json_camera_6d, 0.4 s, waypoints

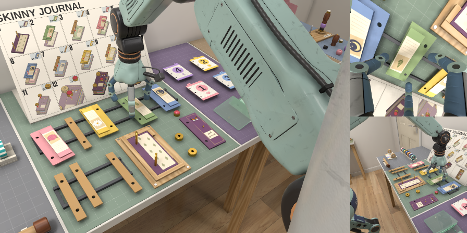R -133 -43 899, -7 77 64, -78 36 -51, 93, tips 0 -55 147, 47 27 146, -47 27 147. Base. Camera 582, 7 -77 -64
{"arm": {"position": [-0.133, -0.043, 0.899], "rotation": [0.623, 0.534, -0.572, -0.780, 0.359, -0.513], "gripper": 0.093, "thumb": [0.000, -0.055, 0.147], "index": [0.047, 0.027, 0.146], "middle": [-0.047, 0.027, 0.147]}, "base": [0.000, 0.000, 0.000]}

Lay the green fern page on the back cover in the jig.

{"arm": {"position": [-0.135, -0.027, 0.911], "rotation": [0.622, 0.536, -0.571, -0.780, 0.359, -0.513], "gripper": 0.094, "thumb": [0.000, -0.055, 0.147], "index": [0.048, 0.027, 0.146], "middle": [-0.048, 0.028, 0.147]}, "base": [0.000, 0.000, 0.000]}
